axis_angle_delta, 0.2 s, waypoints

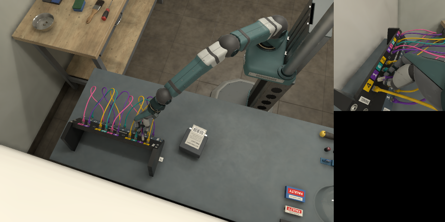R 549 678 992, -19 66 -73, 98 4 -22, 0, tips 12 36 124, 20 57 127, 7 45 63. Base. Camera 279 937 2090, 16 -34 -93, -95 -31 -5

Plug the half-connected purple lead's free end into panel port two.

position: -0.2 0.2 0.3; rotation: -0.72 -0.09 0.68 2.5; thumb: 0.4 1.8 -0.6; index: -0.1 -1.9 -0.8; middle: 0.0 0.0 0.0
base: 0.0 0.0 0.0
